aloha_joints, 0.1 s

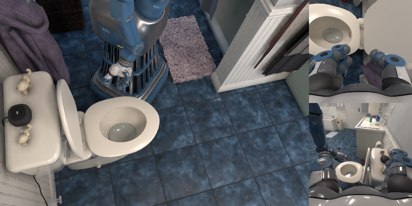R joints 34 -3 5 143 79 64 -58, 368 -157 1100, 57 80 -18, 81 -58 0, 115, tips 0 -72 116, 15 70 117, -15 70 117. L joints -20 55 -33 141 164 48 -22, 411 168 766, 57 -11 -81, 62 -59 52, 38, tips 0 31 116, 15 -29 117, -15 -30 117. Torso joints 132. Camera 874 547 1828, -41 -14 -90, -50 86 9
[-0.346, 0.957, -0.577, 2.453, 2.859, 0.829, -0.384, 0.33, 0.000, 0.031, 0.116, 0.015, -0.029, 0.117, -0.015, -0.030, 0.117, 0.598, -0.052, 0.082, 2.489, 1.382, 1.116, -1.006, 1.00, 0.000, -0.072, 0.116, 0.015, 0.070, 0.117, -0.015, 0.070, 0.117, 0.132]

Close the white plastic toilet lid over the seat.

[-0.609, 0.913, -0.694, 2.387, 2.855, 0.582, -0.239, 0.33, 0.000, 0.031, 0.116, 0.015, -0.029, 0.117, -0.015, -0.030, 0.117, 0.597, -0.055, 0.083, 2.488, 1.381, 1.115, -1.001, 1.00, 0.000, -0.072, 0.116, 0.015, 0.070, 0.117, -0.015, 0.070, 0.117, 0.131]
